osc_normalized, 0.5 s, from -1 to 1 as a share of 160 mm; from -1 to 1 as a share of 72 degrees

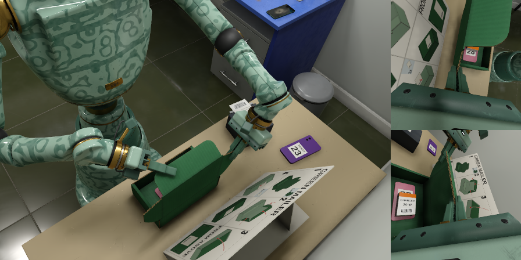R 505 -49 1021, 64 67 -37, 50 0 87, 2. L 541 143 965, -1 -50 -87, -100 1 1, 2. Base. Camera 820 -301 1761, -41 42 -81, 63 77 8

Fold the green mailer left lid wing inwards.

[0.021, 0.003, 0.033, -0.002, 0.110, 0.005, 0.38, 0.000, 0.000, 0.000, 0.000, 0.000, 0.000, 1.00, 0.000, 0.000, 0.000]
